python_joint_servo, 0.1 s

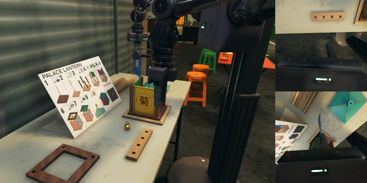R joints 120 46 -120 114 -75 15 48, 445 -210 1081, 0 -1 -100, -96 -28 0, 2. L joints 124 66 -133 111 -74 8 -83, 431 344 1031, 0 0 -100, -56 -83 0, 34. Torso joints 825. Base. Camera 577 909 1295, -11 -92 -37, -99 12 2
right.servo_j([2.103, 0.808, -2.097, 1.984, -1.316, 0.270, 0.835])
right.gripper.move(0.002)
left.servo_j([2.156, 1.144, -2.323, 1.930, -1.293, 0.138, -1.451])
left.gripper.move(0.034)
torso.move(0.825)
base.move(0.000, 0.000, 0.000)

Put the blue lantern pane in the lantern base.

right.servo_j([2.196, 0.702, -2.083, 2.075, -1.276, 0.358, 0.763])
right.gripper.move(0.000)
left.servo_j([2.155, 1.145, -2.324, 1.931, -1.291, 0.136, -1.450])
torso.move(0.826)
